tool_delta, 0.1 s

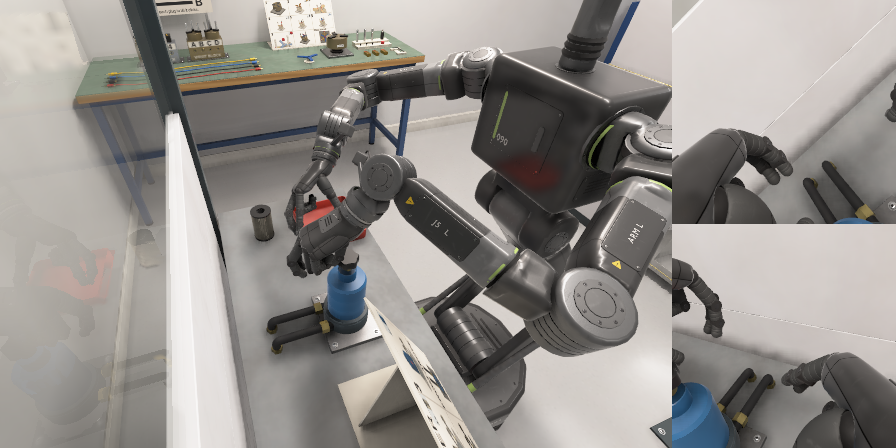R -33 530 607, 29 77 -57, -89 0 -45, 96, tips 15 -10 124, 23 103 125, 6 104 126, -10 40 66, -21 39 59. L -25 504 451, -1 100 0, 98 1 19, 44, tips 23 -24 123, 24 -83 125, 7 -83 126, -10 -40 66, -21 -39 60. Base. Camera 709, 0 66 75, 100 0 0

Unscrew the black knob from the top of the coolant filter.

R503499501500500500499t500500500i500501500m500500500r500501499l500500500 L505532503500500505513t488514501i500500500m500500500r500500499l500500500 B500501501
